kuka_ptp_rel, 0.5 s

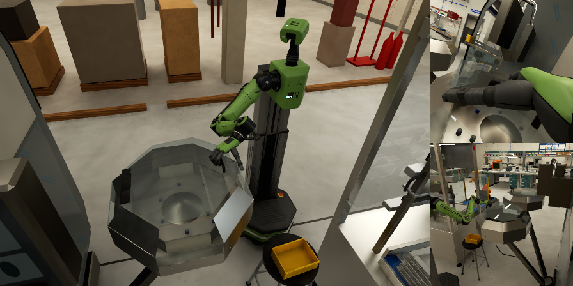R joints 22 51 112 -96 68, 530 -516 1265, 37 -30 -88, 32 -85 42, 38, tips 96 12 96, 22 65 96, 5 66 101, -12 62 96. Torso joints 885. Camera 1379 -743 2072, -78 18 -61, 22 97 0

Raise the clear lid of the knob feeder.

PTP_REL {A1 4.39, A2 -0.61, A3 -1.14, A4 -3.35, A5 -1.27}
GRIP(61.4)
SET_thumb({thumb_x -20.3, thumb_y -13.2, thumb_z 11.9})
